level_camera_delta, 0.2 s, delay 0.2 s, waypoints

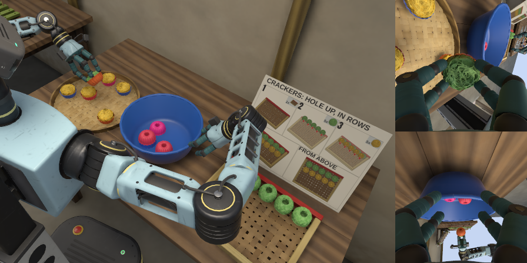R 61 760 623, -52 80 31, -56 -4 -83, 56, tips 19 -36 131, 19 36 131, -19 36 131, -19 -36 131. L -345 738 906, 63 68 -37, 56 -73 -40, 39, tips 19 27 130, 19 -28 131, -19 -28 131, -19 29 131. Base. Camera 908, 5 75 66, 100 -6 0

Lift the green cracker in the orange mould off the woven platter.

R439479524513497520502t500499500i500501500m500501500r500499500 L523484460487498480485t500493498i500512497m500512497r500486497 B500500500
